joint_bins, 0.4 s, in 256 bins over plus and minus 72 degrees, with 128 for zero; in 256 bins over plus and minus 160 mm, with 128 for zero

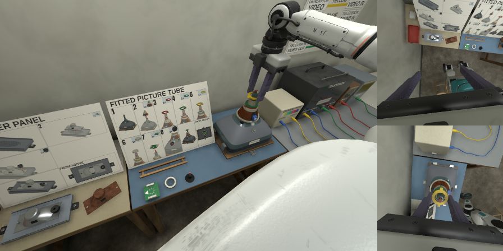R joints 115 83 -108 85 -88 97 -74, 400 -564 264, 0 -1 -100, -97 26 0, 51. L joints 153 42 -113 90 135 -111 48, 364 242 545, 0 0 -100, 0 -100 0, 128. Torso joints 386. Base. Head -36 46. Camera 135 -47 616, 56 -40 -72, -58 -81 0

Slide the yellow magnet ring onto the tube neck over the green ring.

127 128 128 128 128 127 129 82 128 128 128 128 128 128 128 255 128 128 128 128 128 128
